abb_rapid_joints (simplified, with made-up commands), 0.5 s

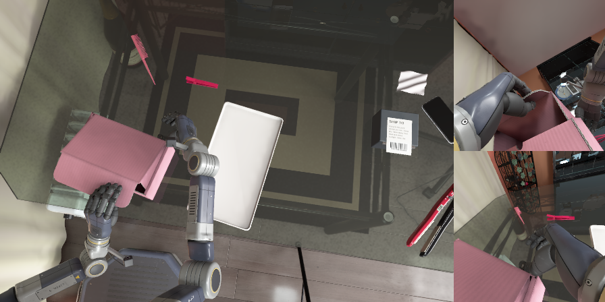R joints 32 34 -40 65 63 -46 13, 640 -128 814, 10 76 -64, 99 -14 -1, 39, tips 16 18 125, 21 72 125, 4 71 126, -12 72 121, -27 74 110. L joints -61 -8 5 82 -143 -65 135, 414 -52 914, 97 -25 -3, -2 1 -100, 4, tips 15 -39 124, 20 -58 125, 5 -58 126, -13 -56 122, -28 -52 109. Torso joints 543. Base. Camera 282 -375 1919, 26 3 -96, 10 -99 -1
T_ROB_R: MoveAbsJ [32.3,34.2,-40.3,64.9,63.2,-46.3,12.6], v10, fine, tool0;
T_ROB_R: g_MoveTo 38.7;
T_ROB_R: Set_thumb [15.7,17.7,124.8];
T_ROB_R: Set_index [20.8,71.6,125.4];
T_ROB_R: Set_middle [4.4,71.1,125.5];
T_ROB_R: Set_ring [-12.5,72.0,121.5];
T_ROB_R: Set_little [-27.4,73.6,109.7];
T_ROB_L: MoveAbsJ [-61.3,-7.6,4.9,81.9,-142.9,-64.5,134.7], v10, fine, tool0;
T_ROB_L: g_MoveTo 3.5;
T_ROB_L: Set_thumb [14.6,-39.2,124.3];
T_ROB_L: Set_index [19.6,-57.5,125.4];
T_ROB_L: Set_middle [5.3,-57.9,126.0];
T_ROB_L: Set_ring [-12.6,-56.4,121.8];
T_ROB_L: Set_little [-27.9,-52.4,109.2];
Set_torso [543.5];
Set_base [0.0,0.0,0.0];

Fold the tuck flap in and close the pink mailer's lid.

T_ROB_R: MoveAbsJ [32.5,33.5,-40.5,65.9,61.9,-45.8,13.7], v10, fine, tool0;
T_ROB_R: g_MoveTo 38.0;
T_ROB_R: Set_thumb [16.2,18.8,124.0];
T_ROB_R: Set_index [20.7,71.9,125.2];
T_ROB_R: Set_ring [-12.5,72.1,121.7];
T_ROB_R: Set_little [-27.5,73.8,109.7];
T_ROB_L: MoveAbsJ [-61.2,-7.5,4.9,82.1,-142.3,-64.1,134.5], v10, fine, tool0;
T_ROB_L: g_MoveTo 60.1;
T_ROB_L: Set_thumb [14.5,-11.7,124.4];
T_ROB_L: Set_index [20.7,-87.2,124.8];
T_ROB_L: Set_middle [4.1,-86.6,124.4];
T_ROB_L: Set_ring [-11.9,-82.8,121.2];
T_ROB_L: Set_little [-27.0,-84.4,108.5];
Set_base [0.0,0.1,0.0];
